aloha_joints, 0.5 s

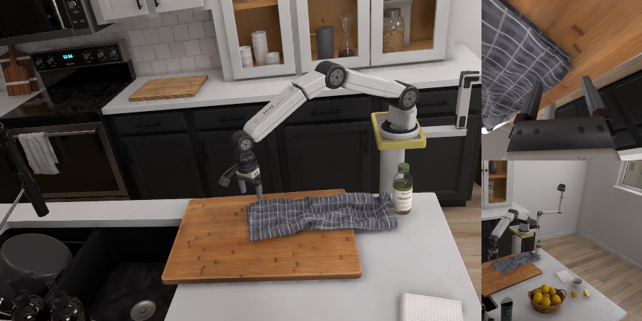R joints 57 56 59 0 64 -27, 438 -504 85, 0 0 -100, -50 -86 0, 59. Camera 1486 -233 819, -84 -23 -49, -17 97 -16
[0.994, 0.986, 1.034, 0.001, 1.126, -0.466, 0.86]

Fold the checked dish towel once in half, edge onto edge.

[0.992, 0.943, 1.122, 0.007, 1.081, -1.424, 0.73]
